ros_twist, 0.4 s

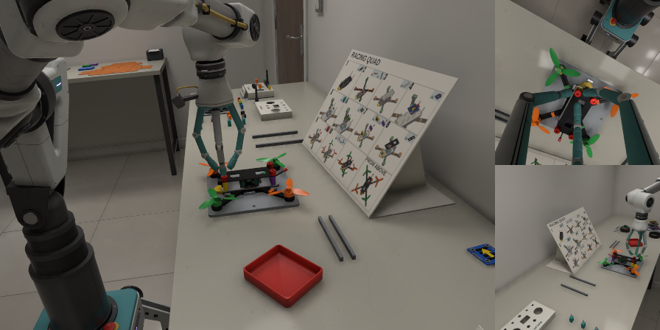R 468 -110 80, 1 0 -100, 4 100 0, 23, tips 0 -18 200, 15 9 200, -15 9 200. Base. Camera 468 -859 428, 7 90 -42, 99 -11 -8

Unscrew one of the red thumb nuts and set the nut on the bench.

twist: {linear: {x: 0.000, y: 0.001, z: -0.021}, angular: {x: 0.01, y: 0.00, z: -0.03}}
gripper: {position: 0.023}
thumb: {thumb_x: 0.000, thumb_y: 0.000, thumb_z: 0.000}
index: {index_x: 0.000, index_y: 0.000, index_z: 0.000}
middle: {middle_x: 0.000, middle_y: 0.000, middle_z: 0.000}
cmd_vel: {linear: {x: 0.000, y: 0.000}, angular: {z: 0.000}}
